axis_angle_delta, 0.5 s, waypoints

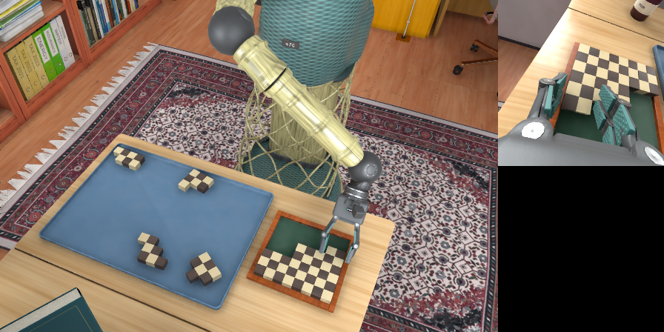R 771 336 49, 68 -3 -73, -3 -100 1, 59. Camera 1443 337 1057, -63 -24 -74, -37 93 2

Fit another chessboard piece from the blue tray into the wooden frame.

position: 0.5 -1.1 3.8; rotation: -0.36 -0.93 0.06 0.1; gripper: 6.7
